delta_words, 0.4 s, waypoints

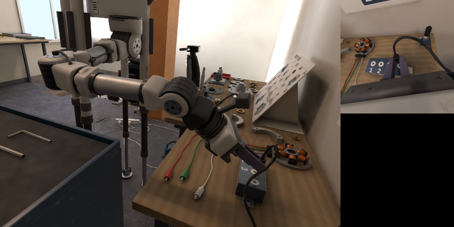R 208 262 367, 81 58 -10, -13 0 -99, 14. Base. Camera 356, 3 40 92, 100 -7 0

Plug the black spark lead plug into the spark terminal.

R left 1 down 2 near 1 cw 1 close 13 B500500500
